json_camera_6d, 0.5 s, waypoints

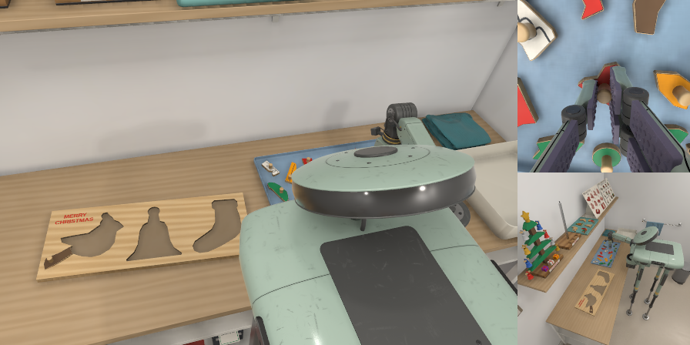R 418 -5 1361, -6 70 72, 88 -30 36, 11. Base. Camera 976, 6 -70 -72
{"arm": {"position": [0.418, -0.005, 1.361], "rotation": [-0.463, -0.653, 0.600, 0.885, -0.297, 0.359], "gripper": 0.011}, "base": [0.000, 0.000, 0.000]}

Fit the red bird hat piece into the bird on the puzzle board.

{"arm": {"position": [0.412, -0.026, 1.335], "rotation": [-0.467, -0.652, 0.598, 0.883, -0.300, 0.362], "gripper": 0.008}, "base": [0.000, 0.000, 0.000]}
